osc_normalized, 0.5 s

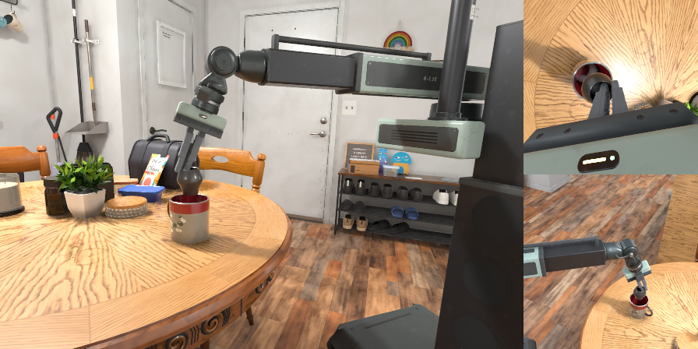R 133 814 173, 4 34 -94, 10 93 35, 7. Camera -591 938 300, 89 -41 -19, -41 -91 3

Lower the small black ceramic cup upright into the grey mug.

[-0.001, 0.001, -0.311, 0.000, 0.000, 0.000, 1.00]
